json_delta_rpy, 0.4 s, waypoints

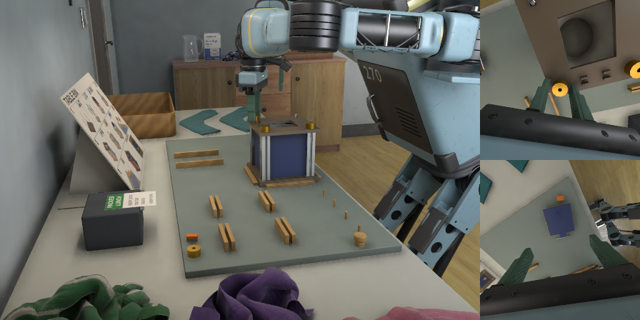R 356 -312 197, 1 0 -100, -96 29 -1, 98. L 446 -52 168, 0 0 -100, 49 87 0, 34. Base. Camera 705 1114 449, -17 -93 -32, -98 19 -2

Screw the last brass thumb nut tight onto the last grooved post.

{"right": {"position": {"x": 0.3, "y": -0.4, "z": -0.1}, "rotation": {"roll": -0.2, "pitch": 0.0, "yaw": -0.7}}, "left": {"position": {"x": 1.6, "y": 2.7, "z": 11.5}, "rotation": {"roll": 0.0, "pitch": 0.0, "yaw": -0.5}}, "base": {"forward": -0.5, "left": -0.4, "turn_left": 0.0}}
